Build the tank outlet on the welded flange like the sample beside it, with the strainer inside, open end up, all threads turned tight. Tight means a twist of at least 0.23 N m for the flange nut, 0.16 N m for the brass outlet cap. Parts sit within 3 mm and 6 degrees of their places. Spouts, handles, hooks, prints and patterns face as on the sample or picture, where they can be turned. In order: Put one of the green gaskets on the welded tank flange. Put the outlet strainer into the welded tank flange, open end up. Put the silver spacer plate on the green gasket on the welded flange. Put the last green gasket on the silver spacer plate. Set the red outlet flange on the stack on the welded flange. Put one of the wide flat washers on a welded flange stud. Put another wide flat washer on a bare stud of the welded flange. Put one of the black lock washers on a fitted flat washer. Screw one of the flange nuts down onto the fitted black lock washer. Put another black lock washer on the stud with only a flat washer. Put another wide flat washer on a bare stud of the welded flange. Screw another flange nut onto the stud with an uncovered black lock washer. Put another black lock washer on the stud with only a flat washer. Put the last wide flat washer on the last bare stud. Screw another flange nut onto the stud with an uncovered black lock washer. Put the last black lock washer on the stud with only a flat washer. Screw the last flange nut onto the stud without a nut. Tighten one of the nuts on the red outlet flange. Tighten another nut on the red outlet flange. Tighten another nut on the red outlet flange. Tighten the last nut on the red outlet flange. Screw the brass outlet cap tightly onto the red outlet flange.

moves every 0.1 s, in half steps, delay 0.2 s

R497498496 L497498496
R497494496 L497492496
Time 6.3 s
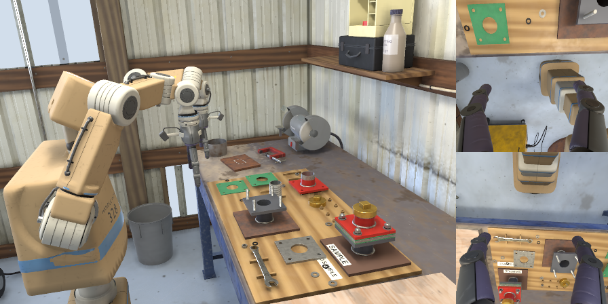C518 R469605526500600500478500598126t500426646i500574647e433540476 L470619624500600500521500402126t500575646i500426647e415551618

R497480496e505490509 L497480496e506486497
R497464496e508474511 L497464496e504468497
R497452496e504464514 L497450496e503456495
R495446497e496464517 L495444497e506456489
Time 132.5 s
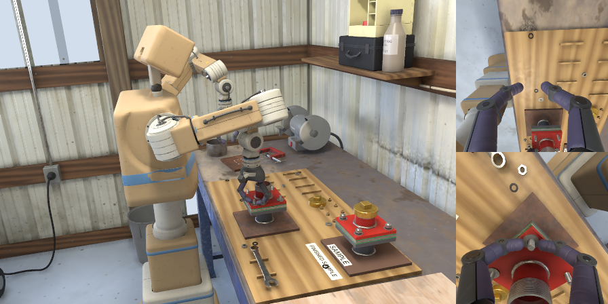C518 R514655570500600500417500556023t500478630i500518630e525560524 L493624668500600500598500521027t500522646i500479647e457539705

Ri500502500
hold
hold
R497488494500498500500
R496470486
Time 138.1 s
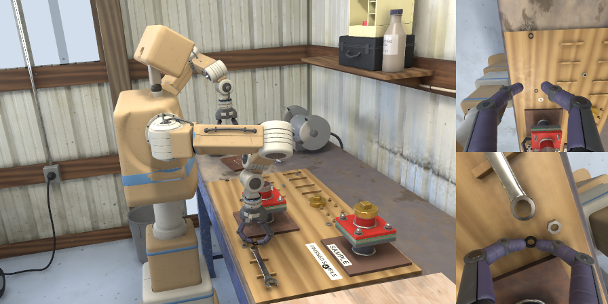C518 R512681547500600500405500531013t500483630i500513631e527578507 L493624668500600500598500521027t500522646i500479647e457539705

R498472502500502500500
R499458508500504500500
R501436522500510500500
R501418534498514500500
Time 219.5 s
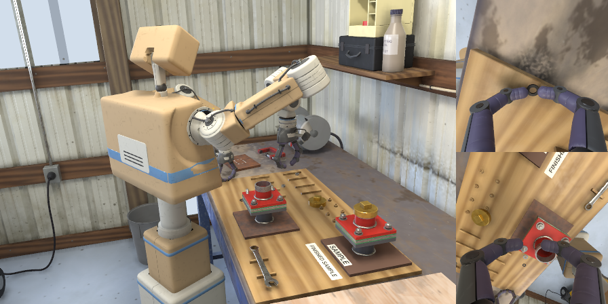C518 R546625576500600501425500434024t500479630i500520630e552540524 L488682690500600500575500566013t500517630i500487630e444578693

Li500509496
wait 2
L498496500
L498494500
L496490499
L496482499
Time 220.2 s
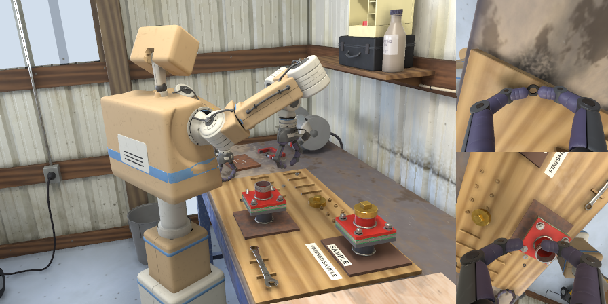C518 R546625576500600500425500434024t500479630i500520630e552540523 L488681690500600500575500566013t500517630i500487631e444578693

L498470500
L498460500
L496460499
L498466498
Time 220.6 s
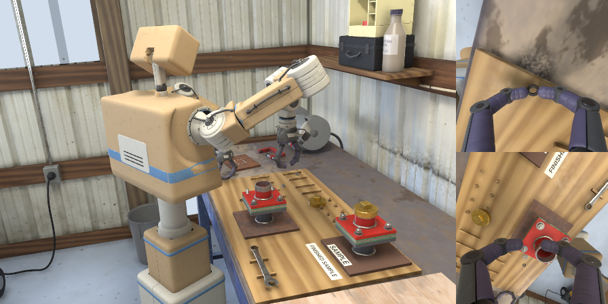C518 R546624576500600500425500434024t500479630i500520630e552540523 L488677690500600500575500566013t500517630i500487631e443574694

L496480501
L498492500
hold
hold
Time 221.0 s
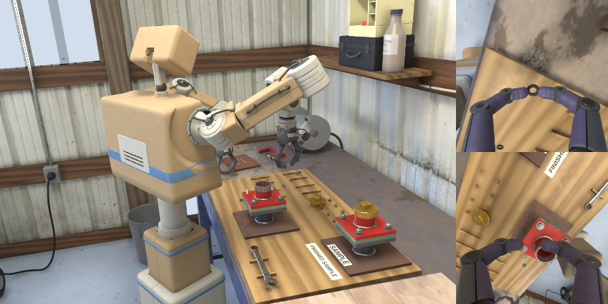C518 R546624576500600501425500434024t500479630i500520630e552540523 L488671690500600500575500566013t500517630i500487631e442571695

hold
B500501495
B500503487
B500505477
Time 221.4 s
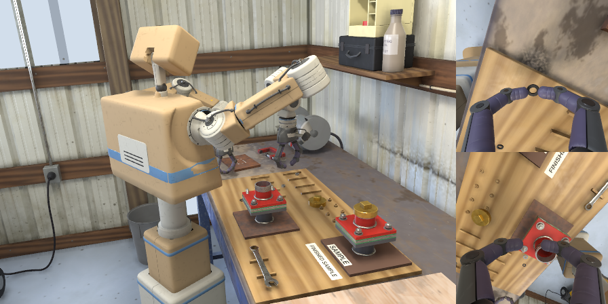C518 R546625575500600500425500434024t500479630i500520630e552540523 L489672690500600500575500566013t500517630i500487631e443572695

R496496501 B500507468
B500508460
B500510451
B500512443
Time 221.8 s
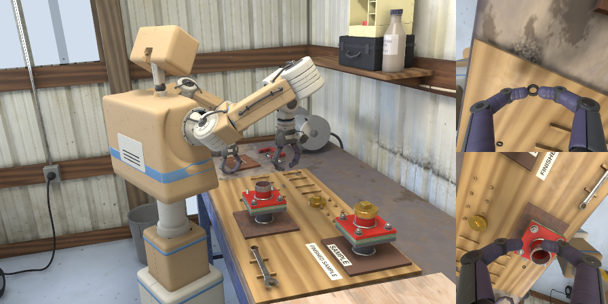C518 R543624568500600501419500441024t500479630i500520630e544540515 L496672687500600500581500559013t500517630i500487631e451572696

B501514437
B501515430
B501515426
B500516423
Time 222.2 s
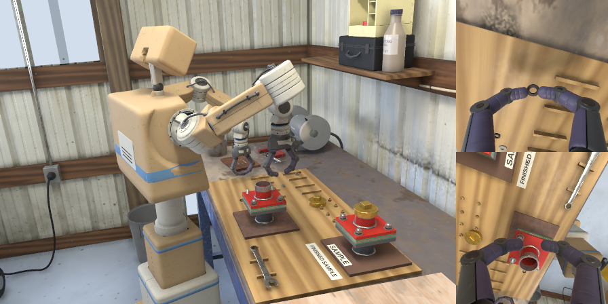C518 R535624553500600501410500457024t500479630i500520630e526540501 L512672679500600500591500543013t500517630i500487631e469572696

B500517420
B501517418
B501517418
B501517419
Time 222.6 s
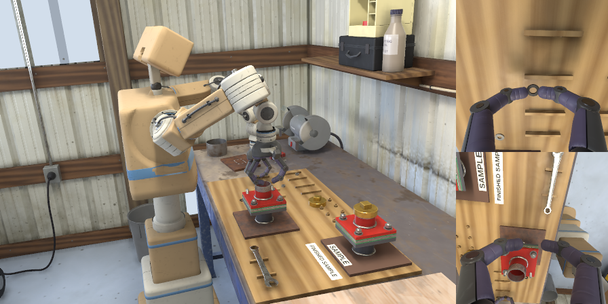C518 R521624537500600501402500480024t500479630i500520630e500540488 L528671665500600500598500520013t500517630i500487631e491572692

B501517420
B501516423
B501515427
B500514434
